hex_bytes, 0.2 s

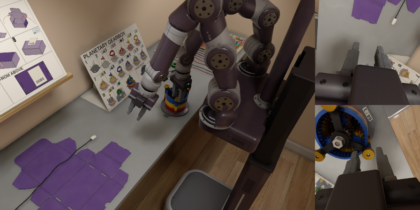R 158 827 975, -1 100 1, 57 1 -82, 34. L -31 744 762, -31 95 4, -87 -30 40, 34. Base. Camera 948, 5 67 74, 100 -7 0

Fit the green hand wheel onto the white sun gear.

8A372E7297F681678FA248037FD7FE800800800A44800800800
